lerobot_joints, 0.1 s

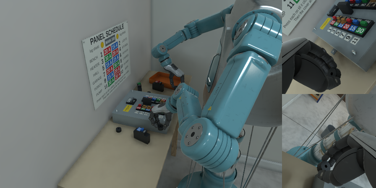R joints 64 36 -89 97 101 -88 -107, 304 -154 105, 1 -1 -100, -97 23 -1, 18, tips 16 30 124, 24 64 125, 6 62 125. L joints 24 55 -72 135 2 -70 68, 301 172 81, 0 0 -100, -97 23 0, 18, tips 15 -29 124, 24 -61 125, 6 -63 125. Torso joints 452. Base. Camera 137 805 631, 32 -80 -51, -94 -35 -3
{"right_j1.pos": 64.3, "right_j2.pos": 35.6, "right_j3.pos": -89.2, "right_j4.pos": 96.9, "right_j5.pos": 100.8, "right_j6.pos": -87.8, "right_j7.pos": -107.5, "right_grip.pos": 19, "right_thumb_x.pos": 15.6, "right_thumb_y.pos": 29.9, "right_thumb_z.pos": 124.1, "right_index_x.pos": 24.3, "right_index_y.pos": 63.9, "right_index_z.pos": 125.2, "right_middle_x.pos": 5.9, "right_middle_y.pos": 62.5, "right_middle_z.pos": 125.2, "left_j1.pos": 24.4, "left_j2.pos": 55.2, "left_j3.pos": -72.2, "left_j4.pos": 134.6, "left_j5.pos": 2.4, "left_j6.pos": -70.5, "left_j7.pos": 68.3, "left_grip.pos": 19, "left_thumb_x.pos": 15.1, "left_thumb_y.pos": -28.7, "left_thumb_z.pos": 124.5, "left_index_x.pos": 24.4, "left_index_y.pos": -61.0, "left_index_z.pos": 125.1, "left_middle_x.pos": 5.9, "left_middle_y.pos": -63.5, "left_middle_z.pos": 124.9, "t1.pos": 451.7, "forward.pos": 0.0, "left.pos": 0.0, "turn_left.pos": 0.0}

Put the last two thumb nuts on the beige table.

{"right_j1.pos": 60.7, "right_j2.pos": 36.4, "right_j3.pos": -90.2, "right_j4.pos": 92.2, "right_j5.pos": 99.0, "right_j6.pos": -84.5, "right_j7.pos": -110.8, "right_grip.pos": 4, "right_thumb_x.pos": 16.6, "right_thumb_y.pos": 41.3, "right_thumb_z.pos": 121.1, "right_index_x.pos": 22.6, "right_index_y.pos": 58.9, "right_index_z.pos": 124.2, "right_middle_x.pos": 5.8, "right_middle_y.pos": 56.5, "right_middle_z.pos": 123.1, "left_j1.pos": 21.4, "left_j2.pos": 53.4, "left_j3.pos": -73.7, "left_j4.pos": 127.0, "left_j5.pos": -2.6, "left_j6.pos": -64.0, "left_j7.pos": 70.0, "left_grip.pos": 4, "left_thumb_x.pos": 15.9, "left_thumb_y.pos": -38.1, "left_thumb_z.pos": 122.3, "left_index_x.pos": 23.2, "left_index_y.pos": -56.0, "left_index_z.pos": 123.5, "left_middle_x.pos": 5.8, "left_middle_y.pos": -58.6, "left_middle_z.pos": 123.1, "t1.pos": 451.0, "forward.pos": 0.1, "left.pos": -0.1, "turn_left.pos": 0.0}
